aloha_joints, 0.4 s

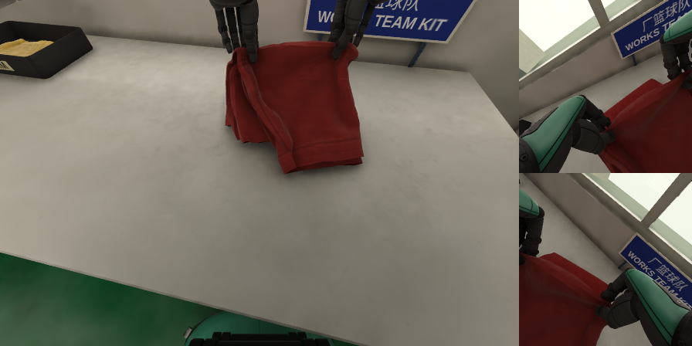R joints 120 46 -89 90 -99 67 -138, 660 -157 962, 1 12 -99, 99 12 2, 2, tips 17 32 124, 22 49 125, 5 49 125, -13 48 122, -28 49 109. L joints 117 27 -84 89 67 -78 67, 642 16 962, 3 -12 -99, -100 -2 -3, 2, tips 18 -34 124, 22 -52 126, 3 -51 125, -13 -48 122, -28 -49 109. Torso joints 130. Base. Head 0 38. Camera 206 0 1152, 58 0 -81, 0 -100 0
[2.034, 0.466, -1.462, 1.546, 1.165, -1.364, 1.170, 0.02, 0.018, -0.034, 0.124, 0.022, -0.052, 0.126, 0.003, -0.051, 0.125, -0.013, -0.048, 0.122, -0.028, -0.049, 0.109, 2.101, 0.809, -1.562, 1.568, -1.736, 1.165, -2.410, 0.02, 0.017, 0.032, 0.124, 0.022, 0.049, 0.125, 0.005, 0.049, 0.125, -0.013, 0.048, 0.122, -0.028, 0.049, 0.109, 0.130, 0.000, 0.000, 0.000, 0.000, 0.662]

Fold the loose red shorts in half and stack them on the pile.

[1.995, 0.425, -1.468, 1.425, 1.161, -1.316, 1.099, 0.00, 0.020, -0.071, 0.106, 0.018, -0.028, 0.114, 0.005, -0.043, 0.120, -0.012, -0.048, 0.121, -0.028, -0.049, 0.109, 2.057, 0.732, -1.568, 1.435, -1.728, 1.130, -2.466, 0.00, 0.020, 0.069, 0.107, 0.018, 0.029, 0.114, 0.005, 0.040, 0.120, -0.013, 0.047, 0.121, -0.027, 0.050, 0.109, 0.130, 0.000, 0.000, 0.000, 0.001, 0.662]
